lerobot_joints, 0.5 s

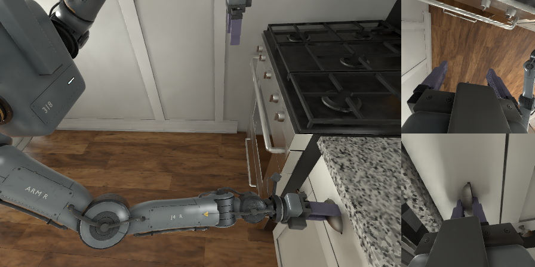R joints 48 18 -54 43 25 -8 141, 838 -275 789, 100 -7 -4, -4 0 -100, 23. L joints 131 1 -146 49 -85 65 119, 612 189 1084, 0 0 -100, 0 -100 0, 94. Torso joints 585. Base. Camera 530 -481 1323, -6 69 -72, 100 2 -6
{"right_j1.pos": 47.5, "right_j2.pos": 17.8, "right_j3.pos": -54.4, "right_j4.pos": 43.1, "right_j5.pos": 25.3, "right_j6.pos": -8.0, "right_j7.pos": 141.0, "right_grip.pos": 25, "left_j1.pos": 130.7, "left_j2.pos": 0.6, "left_j3.pos": -146.2, "left_j4.pos": 48.6, "left_j5.pos": -84.8, "left_j6.pos": 64.6, "left_j7.pos": 118.9, "left_grip.pos": 100, "t1.pos": 585.3, "forward.pos": 0.0, "left.pos": 0.0, "turn_left.pos": 0.0}

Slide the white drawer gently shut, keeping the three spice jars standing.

{"right_j1.pos": 47.2, "right_j2.pos": 18.3, "right_j3.pos": -54.3, "right_j4.pos": 44.2, "right_j5.pos": 24.9, "right_j6.pos": -8.8, "right_j7.pos": 140.7, "right_grip.pos": 67, "left_j1.pos": 130.7, "left_j2.pos": 0.6, "left_j3.pos": -146.3, "left_j4.pos": 48.5, "left_j5.pos": -84.8, "left_j6.pos": 64.7, "left_j7.pos": 118.9, "left_grip.pos": 100, "t1.pos": 585.0, "forward.pos": 0.4, "left.pos": 0.0, "turn_left.pos": 0.0}
